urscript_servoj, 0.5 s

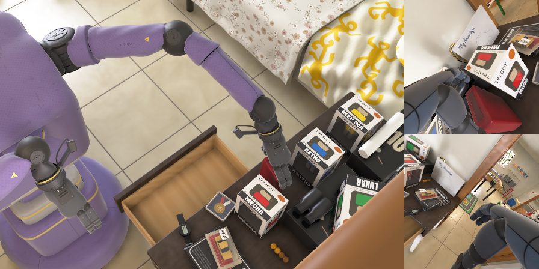R joints 116 7 -85 101 71 -96 92, 476 45 1088, 0 0 -100, 100 0 0, 83, tips 17 -11 104, 26 92 107, 7 92 107. L joints -59 128 35 56 135 -33 -33, 643 544 931, 3 16 -99, -97 24 1, 83, tips 17 21 98, 26 -102 100, 7 -102 100. Torso joints 290. Camera 952 11 2162, -37 31 -87, 64 77 1
servoj([2.0168, 0.1146, -1.4770, 1.7549, 1.2429, -1.6817, 1.6061]) # right
rq_move(0) # right
set_thumb([0.017, -0.011, 0.104]) # right
set_index([0.026, 0.092, 0.107]) # right
set_middle([0.007, 0.092, 0.107]) # right
servoj([-1.0334, 2.2399, 0.6109, 0.9806, 2.3615, -0.5755, -0.5826]) # left
rq_move(0) # left
set_thumb([0.017, 0.021, 0.098]) # left
set_index([0.026, -0.102, 0.100]) # left
set_middle([0.007, -0.102, 0.100]) # left
set_torso([0.290])

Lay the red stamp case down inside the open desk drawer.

servoj([-1.1097, 2.2378, 0.6500, 0.9506, 2.3817, -0.5451, -0.6204]) # left
